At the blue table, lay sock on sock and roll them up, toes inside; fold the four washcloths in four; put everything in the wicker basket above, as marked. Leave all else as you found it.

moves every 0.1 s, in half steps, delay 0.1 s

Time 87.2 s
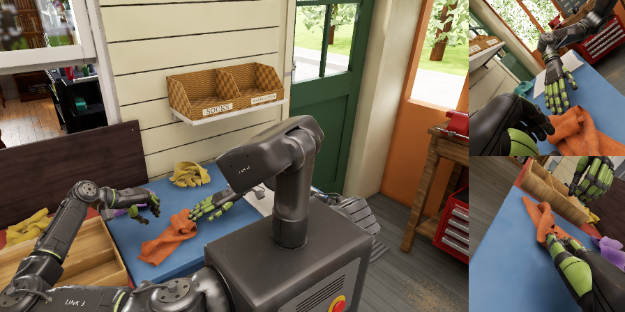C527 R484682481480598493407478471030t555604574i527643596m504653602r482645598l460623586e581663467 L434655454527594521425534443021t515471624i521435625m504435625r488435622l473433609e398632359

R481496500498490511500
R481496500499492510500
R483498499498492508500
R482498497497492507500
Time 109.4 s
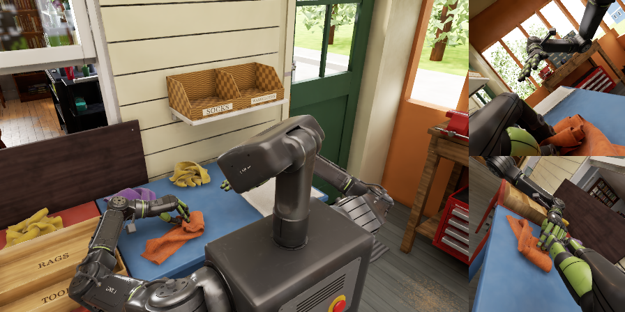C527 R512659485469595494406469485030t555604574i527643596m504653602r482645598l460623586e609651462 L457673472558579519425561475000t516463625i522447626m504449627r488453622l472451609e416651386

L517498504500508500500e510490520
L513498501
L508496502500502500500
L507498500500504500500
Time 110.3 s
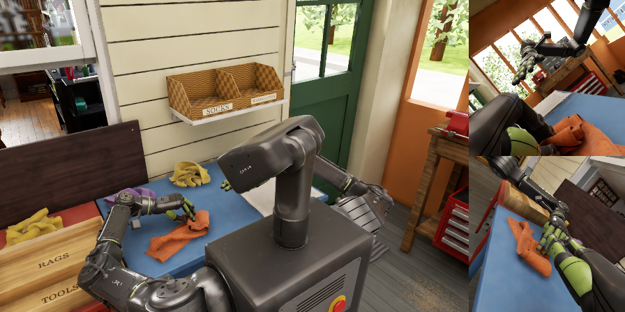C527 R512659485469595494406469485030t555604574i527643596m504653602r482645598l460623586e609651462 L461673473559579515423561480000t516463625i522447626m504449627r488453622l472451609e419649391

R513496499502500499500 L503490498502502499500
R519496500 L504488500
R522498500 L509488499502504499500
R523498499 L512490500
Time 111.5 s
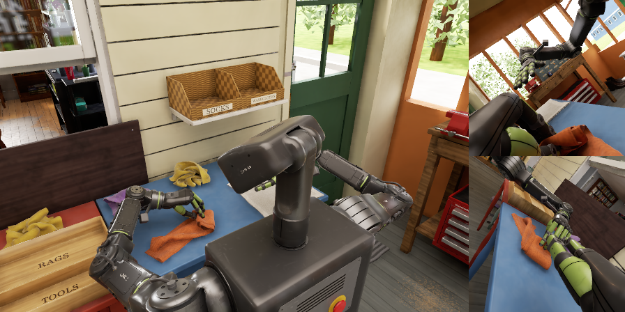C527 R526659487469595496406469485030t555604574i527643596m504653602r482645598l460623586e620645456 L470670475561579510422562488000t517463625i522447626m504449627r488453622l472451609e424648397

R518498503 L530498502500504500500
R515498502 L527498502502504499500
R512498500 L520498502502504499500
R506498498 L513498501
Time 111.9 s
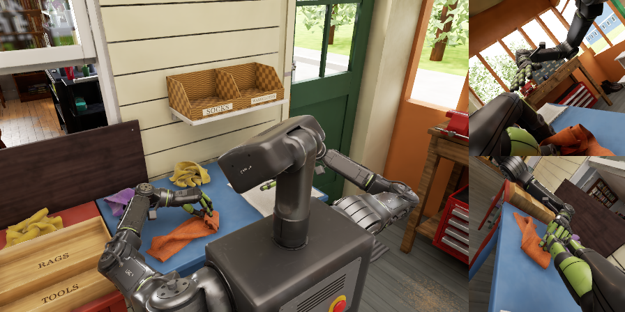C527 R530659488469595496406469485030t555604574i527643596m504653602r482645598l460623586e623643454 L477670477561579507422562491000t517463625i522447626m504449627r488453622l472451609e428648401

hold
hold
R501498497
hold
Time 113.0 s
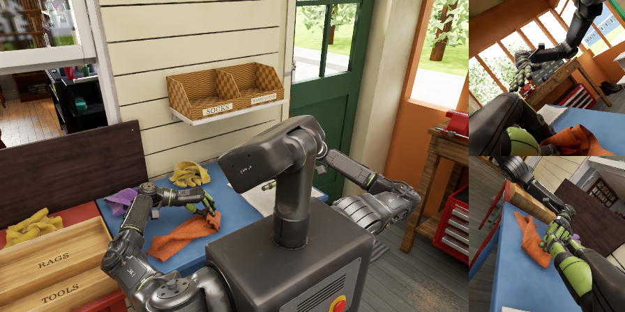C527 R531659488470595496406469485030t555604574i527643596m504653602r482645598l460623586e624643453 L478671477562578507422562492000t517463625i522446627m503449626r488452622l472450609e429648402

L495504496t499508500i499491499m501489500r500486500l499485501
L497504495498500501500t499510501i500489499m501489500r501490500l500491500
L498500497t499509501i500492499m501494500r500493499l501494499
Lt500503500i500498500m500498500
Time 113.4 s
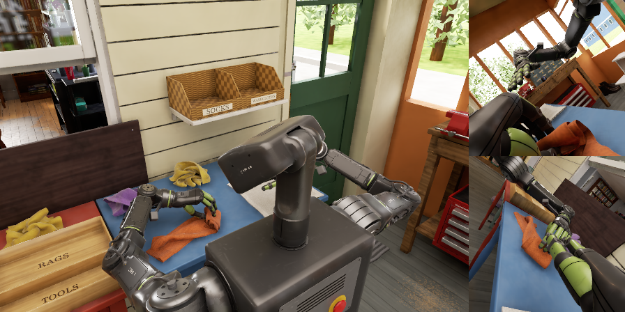C527 R531659488470595496406469485030t555604574i527643596m504653602r482645598l460623586e624643453 L477672477561579506422562492016t515468624i521437626m504437625r487438622l472436610e429648402

Li500501500
Lt500499500
Lm500501500
Lt500506500i500494500m500494500r500494500l500494500
L496492498502500503500t500510500i500490500m500490500r500490500l500490500
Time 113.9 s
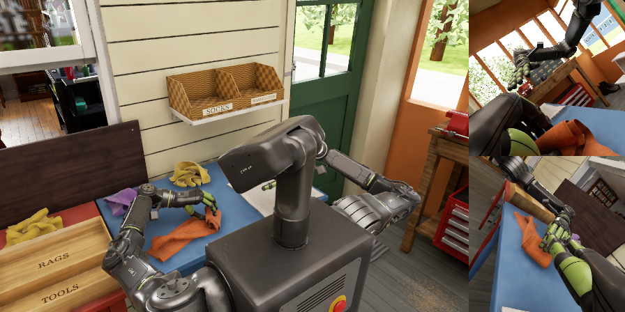C527 R531659488470595496406469485030t555604574i527643596m504653602r482645598l460623586e624643453 L477672477561579506422561492023t515472625i521434625m504434625r487433621l472431609e430648402

L493488497500500507500i500492500e491480501
L488480496500500514500m500496500
L485472495500500519500
L491472496498500523500
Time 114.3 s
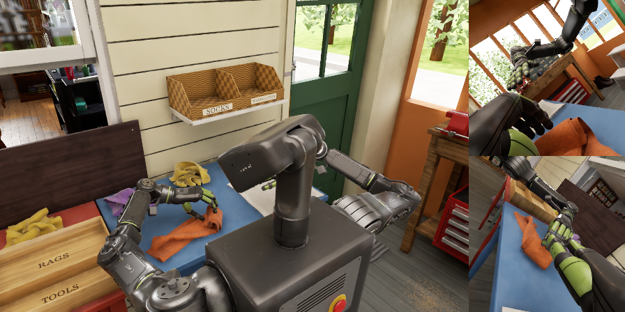C527 R531659488470595496406469485030t555604574i527643596m504653602r482645598l460623586e624643453 L474668477553584506416554492040t515481624i521426625m504426625r487425621l472423609e426643402

L499474498498502527500
L504474500499502529500
L506476498498502527500
L506478498498502527500
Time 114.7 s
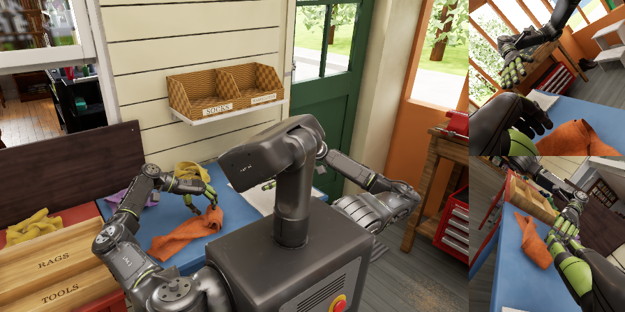C527 R531659488469595496406469485030t555604574i527643596m504653602r482645598l460623586e624643453 L474664477537593504407537492040t515481624i521426625m504426625r487425621l472423609e425637403

L510480496498504527500
L513482499498504527500
L518484498499502529500
L518488498498502527500
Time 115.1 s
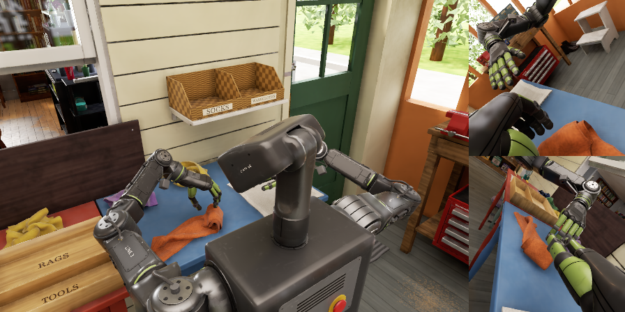C527 R531659488470595496406469485030t555604574i527643596m504653602r482645598l460623586e624643453 L476661477517599502402517494040t515481624i521426625m504426625r487425621l472423609e427629406

L519490500498502523500
L516494499498502515500
L512496497499502510500
L505498497500500504500
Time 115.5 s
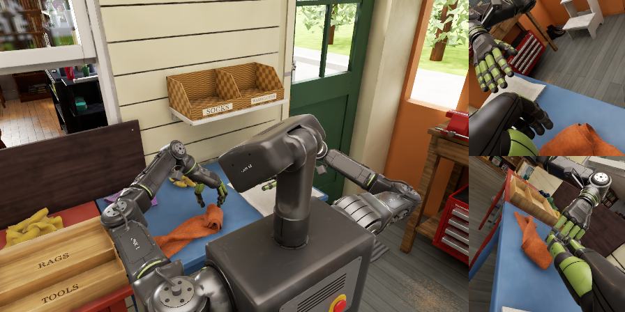C527 R531659488470595496406469485030t555604574i527643596m504653602r482645598l460623586e624643453 L479660477501600500400501495040t515481624i521426625m504426625r487425621l472423609e431623409

hold
L498498497
hold
Lt500494500i500505500m500505500r500504500l500505500
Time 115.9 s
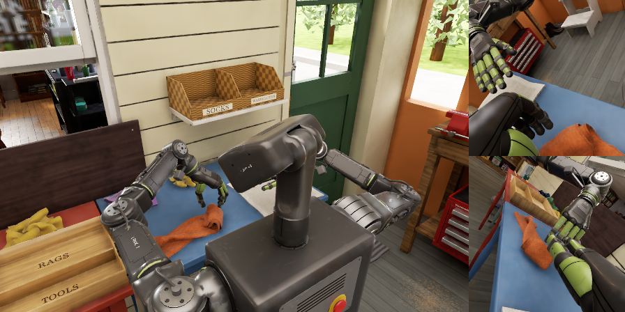C527 R531659488470595496406469485030t555604574i527643596m504653602r482645598l460623586e624643453 L479660477500600500400500495040t515481624i521426625m504426625r487425621l472423609e431622409

R500498496 L496498498501500497500
R498500494500502500500 L489498498501500494500t500494500i500505500m500505500r500504500l500505500e493496497
R498502489499502498500e505494497 L479500497502500492500t500495500i500505500m500505500r500504500l500505500e488502493
R496504486501502497500 L472500497500498488500t500496500i500505500m500505500r500504500l500505500
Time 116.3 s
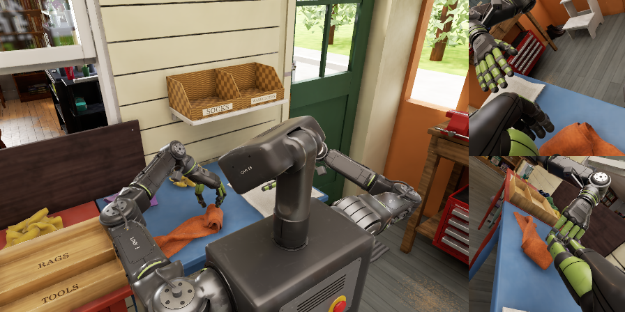C527 R531660488470595496406469486030t555604574i527643596m504653602r482645598l460623586e624643453 L478660477503600501400503495028t515474625i521432625m504431625r487429621l472429609e430622409

R493504485501504497500 L467500497501498483500t500496500i500505500m500505500r500504500l500505500
R494510483501504497500 L460506497502498480500t500495500i500505500m500505500r500504500l500505500
R491512482501504497500 L456506497502498477500i500506500m500505500r500504500l500505500
R488514481500504496500 L457508496502498473500t500495500i500506500m500506500r500504500l501505500
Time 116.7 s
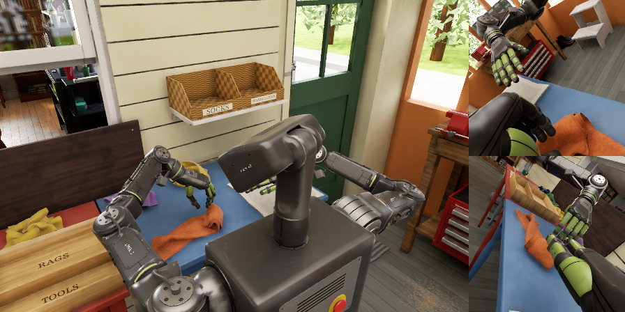C527 R529662484472596497405472489030t555604574i527643596m504653602r482645598l460623586e626641452 L469661477519598502402519494014t515468625i521439626m504439626r487435621l472436609e426627405

R485516481500504496500 L462510496502498473500t500495500i500506500m500506500r500504500l501505500
R485516484501504494500 L470512498502498473500t500495500i500506500m500506500r500504500l500505500
R483518485501504494500 L479514497500498474500t500495500i500506500m500506500r500504500l500505500
R481518486 L489516498501498476500t500495500i500505500m500505500r500504500l500505500
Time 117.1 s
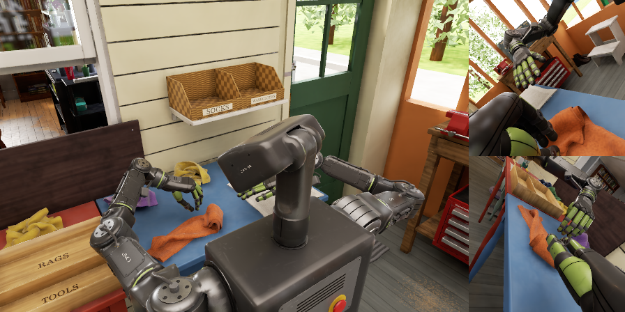C527 R527666482475597498404475491030t555604574i527643596m504653602r482645598l460623586e625641452 L464663477536593503407536493003t516463625i521446626m504445626r487440621l472442609e425632404

R478520488501502497500 L493518497502500480500t499495500r500504500l500504500
R476522492 L496520498502500485500t500495499i500504499m500502499r500507500
R473524496501500497500 L498522497502500485500t501489496i499507497m500503498r500506500
R472526497 L498524497502500485500t501489496
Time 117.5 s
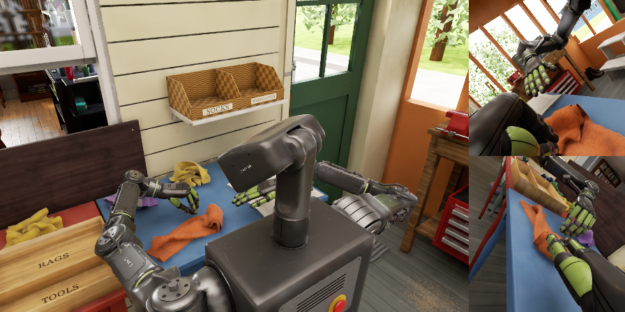C527 R521672480478597498403478492030t555604574i527643596m504653602r482645598l460623586e621647454 L463668477551586505414551493000t515458624i521449626m504450625r487447621l472447609e427639404

R470524498 L498524497502500485500t501494498i499504498m500501499
R470522498501500497500 L501520497500500486500t501497499i500503499m500501500
R472518497 L505516497500500488500i500504499
R473516496 L513510499500500493500m500501500
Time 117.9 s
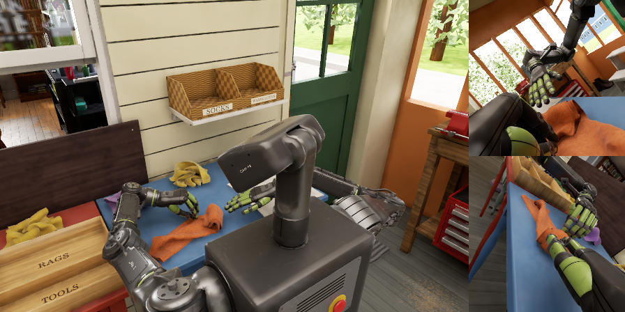C527 R515677480479598498402479492030t555604574i527643596m504653602r482645598l460623586e615653457 L464673477560580505420560493000t515458624i521448626m504450625r487449621l472447609e431643405

R476512496 L525504498
R481508496 L536500501502500499500t501497499i500503499
R486504497 L536498501
R491502496 L531498500t501496499i499504499m500502500r500502500l500501500e496502498
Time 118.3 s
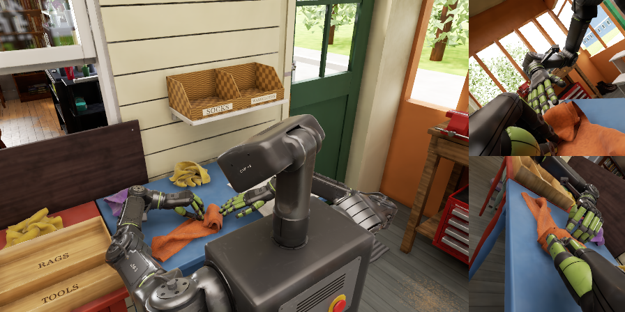C527 R511679480479598498403479492030t555604574i527643596m504653602r482645598l460623586e611656457 L469674478561579505421561493000t515458624i522449626m504450625r487449621l472447609e431645405

L522498498t502485494i498511496m501504498r500504500l500504500
L516498499t503475488i498517492m501507496
L512498500t504470485i498519491m501508496
L508498497
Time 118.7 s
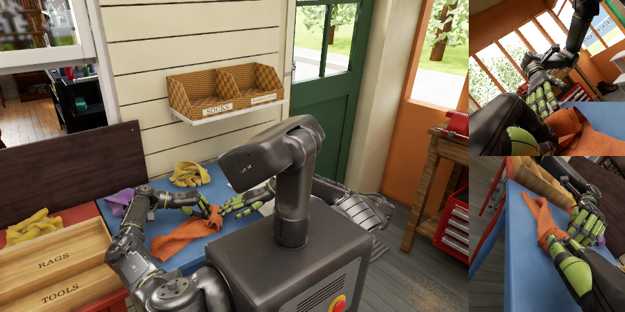C527 R510680479479598498403479492030t555604574i527643596m504653602r482645598l460623586e610657458 L474674478561579505421561493000t514455623i521450626m504452624r487453621l472450609e431646404

L505498497
L501498497
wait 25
R498498497
R496500498 L498498497
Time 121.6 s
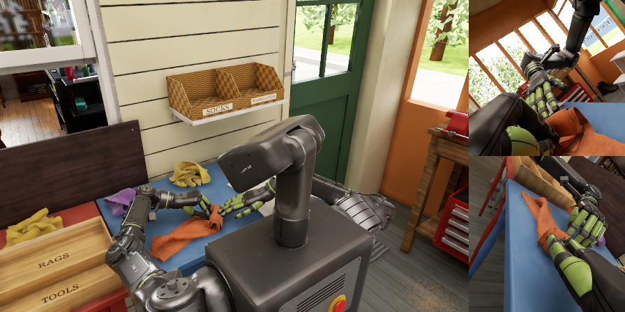C527 R510680479479598498403479492030t555604574i527643596m504653602r482645598l460623586e610657458 L475674478561579506421562493000t514454623i522450626m505452625r487453621l472451609e431646404

R493500497501500502500 L493496497
R493500497 L492496498
R491502496500498504500 L491496496
R488504496 L491496496500502500500
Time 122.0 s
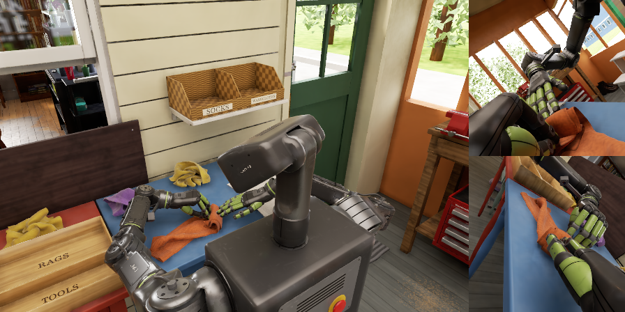C527 R509680479478598498403478492030t555604574i527643596m504653602r482645598l460623586e610657458 L474674478561579506421562493000t514454623i522450626m505452625r487453621l472451609e431646404

R488504496500500504500 L488494496
R486504497500500507500 L486494497500500500500
R482506497500498507500 L483492496501496502500
R480506498500496507500 L479490497501494502500
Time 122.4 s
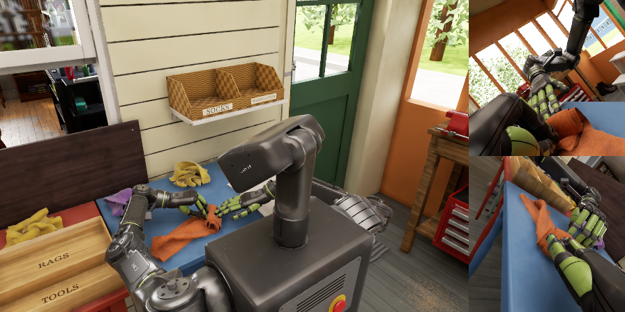C527 R506682479474597498404474492030t555604574i527643596m504653602r482645598l460623586e609660457 L471673478561579505421562493000t514454623i522450626m505452625r487453621l472451609e431645404

R480504498498496508500 L476490496499494503500
R480504498499496510500 L479490497499494503500
R481504500501496509500 L481488496499494503500
R483504499500496507500 L480488494499494503500
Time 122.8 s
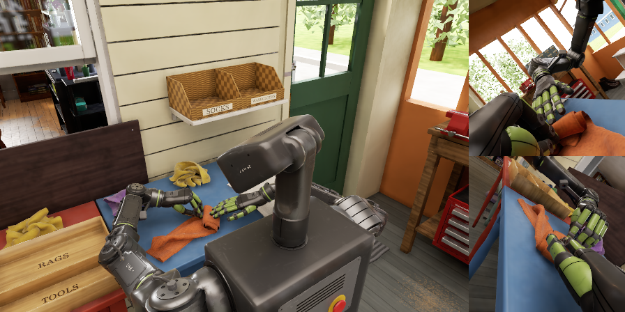C527 R502683479468595496406468489030t555604574i527643596m504653602r482645598l460623586e605663457 L467672478559580508421560490000t514454623i522450626m505452625r487453621l472451609e428644402

R486504500500498507500 L481488493501494502500
R486502500500498507500 L482490490501492502500t502492497i498507497m500501499r500496500l500496500
R486500497499498506500 L484490486499492503500t501497498i499504498m499499499
R487502499499498503500 L484490486499492503500t500502500i499502499m499498500
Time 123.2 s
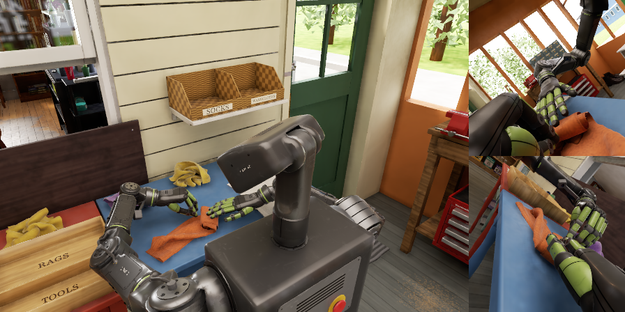C527 R498684480463593495408463487030t555604574i527643596m504653602r482645598l460623586e603666456 L463670477557581511420558486000t515454623i522449626m504452625r487452621l472450609e423644398

R487502499499498503500 L484490486499490503500t500501499
R489500498499498503500 L486490485499490503500
R489500498499498503500 L485488484498492501500
R490500499501498502500 L485488484498492501500
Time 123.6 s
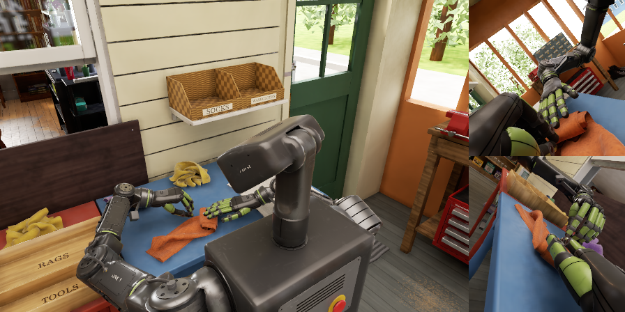C527 R495685479461592493409460486030t555604574i527643596m504653602r482645598l460623586e600668456 L459668474554583514420556479000t514457623i522448626m504450625r487449621l472447609e417645391

R490500499502498503500 L486490485499492503500m500501500
R489502498500498504500 L488490484499492503500
R491502496 L486488483499490503500
R492500498499498503500 L485488481499490503500e477494472
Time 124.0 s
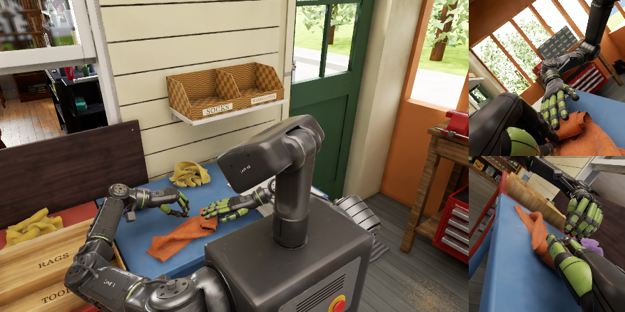C527 R493686480459591493411458484030t555604574i527643596m504653602r482645598l460623586e598669456 L456666471552584516420555474000t514458623i522449626m503450625r487449621l472447609e414645387

R493500500499498503500 L488488481499492503500e480492472
R492500498499498503500 L488490481499492503500e481494474
R493500497499498503500 L488490481499492503500t500498500
R496500498499498503500 L489488479499492503500
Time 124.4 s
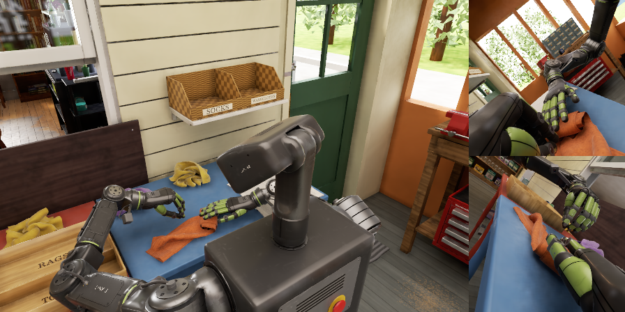C527 R491686480457590492412456483030t555604574i527643596m504653602r482645598l460623586e597670456 L453664468549585519421553468000t514458623i522449626m503451625r487449621l472447609e409644380

R497498499 L492488479501492502500
R497498499499498503500 L494492480501492502500
L495492482498494501500
R499500498 L495492484498496501500
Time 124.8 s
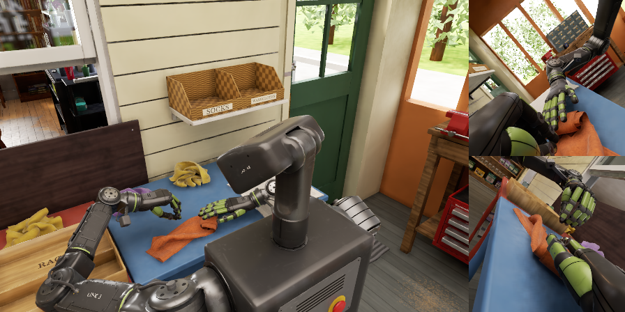C527 R490686480455589491413454482030t555604574i527643596m504653602r482645598l460623586e595671456 L451662463546586522423551463000t514458623i522449626m503450625r487449621l472447609e405643373

R499500498501500502500 L496494486499496503500
L498494489
L497496492500498500500t501498499
L498496494
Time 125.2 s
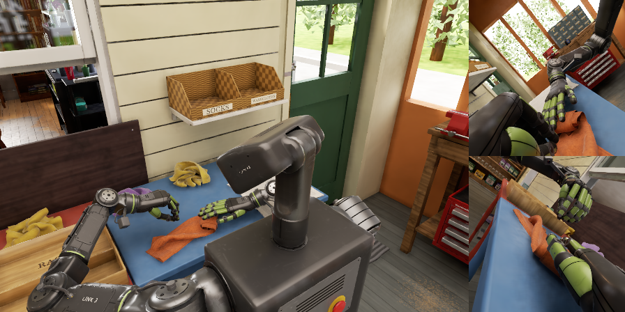C527 R490687479455589491413454482030t555604574i527643596m504653602r482645598l460623586e595672456 L450662461544587523423550461000t514458623i522449626m503450625r487449621l472447609e404643370

hold
hold
hold
R499498498500498500500 L501498497500498500500
R498498497 L500498496
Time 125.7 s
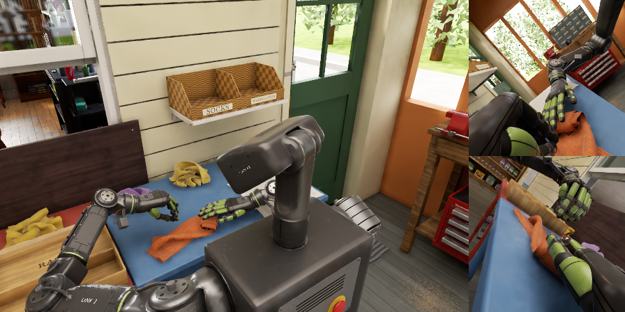C527 R490687479455589491413454482030t555604574i527643596m504653602r482645598l460623586e595672456 L450661461545587523423550460000t514458623i522449626m503450625r487449621l472447609e404643370

R495498496499498503500 L496496493500498500500
R492498495499496503500 L494496490499498503500
R488500496500494500500 L492496488499496503500
R487500494500494500500 L491496487498496501500
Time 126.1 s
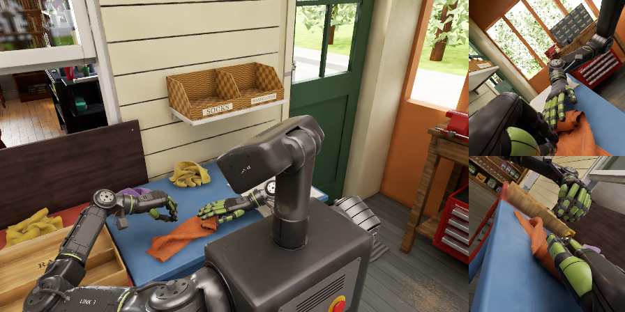C527 R488687479454588489414453480030t555604574i527643596m504653602r482645598l460623586e593672456 L449661459543587524423549458000t514458623i522449626m503450625r487449621l472447609e403642367

R484498494499494503500 L488494484498494501500
R484498494499492503500 L486494483499494503500
R482500495501492502500 L486494483499494503500
R481500493501492502500 L486494483499494503500
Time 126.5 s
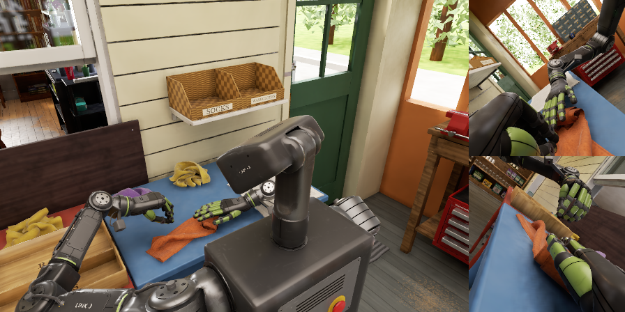C527 R485687478454588486416452475030t555604574i527643596m504653602r482645598l460623586e588673457 L446660456541588525425548455000t514458623i522449626m503450625r487449621l472447609e401641362

R483500492499492503500 L488494481498494501500
R483500492499492503500 L488496481498494501500e492488477
R481498493498492501500 L486494483499494503500
R481498493498492501500 L486494483499494503500
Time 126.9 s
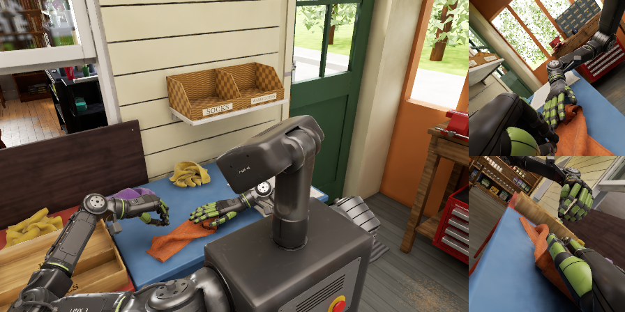C527 R481688476453587483418450470030t555604574i527643596m504653602r482645598l460623586e583674458 L443660453538589526426546451000t514458623i522449626m503450625r487449621l472447609e399639357

R484500494499492503500 L486496483499492503500
R484498494501492502500 L489494483498492501500
R481498493500490500500 L488494481498492501500
R481498493500490500500 L488494481498492501500
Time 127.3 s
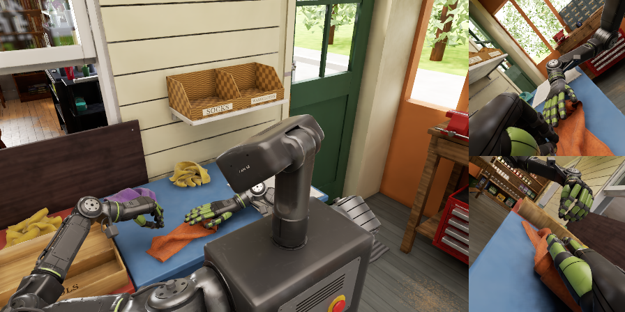C527 R476688475454586480421449465030t555604574i527643596m504653602r482645598l460623586e578674459 L440659449536589527429545446000t514458623i522449626m503450625r487449621l472447609e398638351

R483498492501490502500 L488494481499492503500
R483498492501490502500 L489494483498492504500
R483498492500490500500 L489496483497492502500
R483498492498492501500 L488496484498492501500
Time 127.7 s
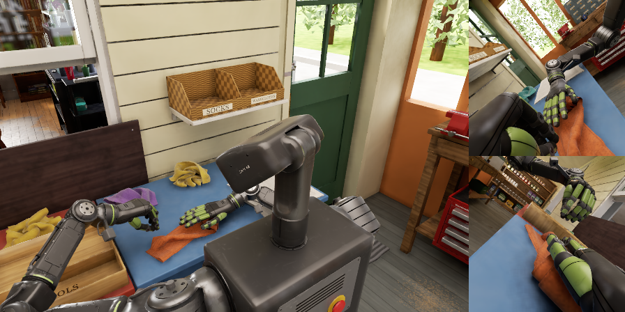C527 R473688473455586476424449460030t555604574i527643596m504653602r482645598l460623586e573674460 L437658446533590528431543442000t514458623i522449626m503450625r487449621l472447609e398637347

R484498494498492501500 L489496483499492503500
R487498494501492502500 L490494485499494503500
R490498495501494502500 L494494487498496501500t501497500
R492498495500496500500 L496496490500496500500
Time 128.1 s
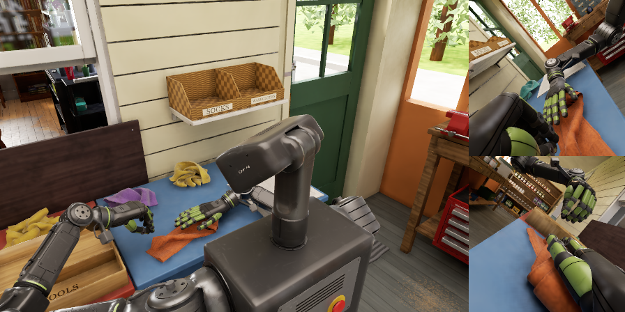C527 R469688472456586473427448455030t555604574i527643596m504653602r482645598l460623586e568673461 L434658443530591529434541437000t514458623i522449626m503450625r487449621l472447609e397635342

R495498496500496500500 L497498495500496500500
R496498498 L498498497
hold
hold
